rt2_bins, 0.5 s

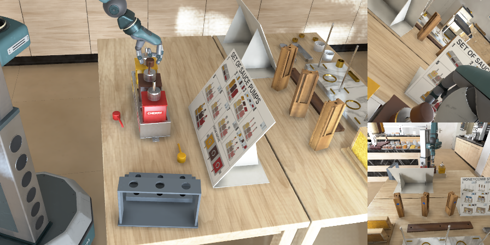R 244 -496 1020, -2 -1 -100, 35 -94 0, 26, tips 15 18 124, 15 75 125, 7 43 71. Base. Camera -873 -885 1723, 75 16 -64, 27 -96 7

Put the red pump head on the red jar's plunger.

0 114 116 147 129 127 117 211 128 133 128 128 121 128 128 128 128 128 128 128
